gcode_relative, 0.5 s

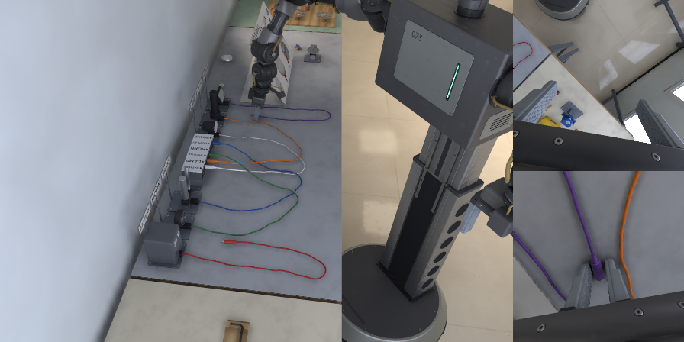R 276 -632 864, 11 -9 -99, 64 77 0, 20. L 416 453 1332, 0 0 -100, 0 100 0, 110. Camera 993 658 1956, -35 -63 -69, -87 48 0

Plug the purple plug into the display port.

T1 G91 G1 X0.2 Y0.0 Z-0.4 A0.0 B0.0 C0.0 S0.5
T2 G91 G1 X-0.1 Y0.0 Z0.0
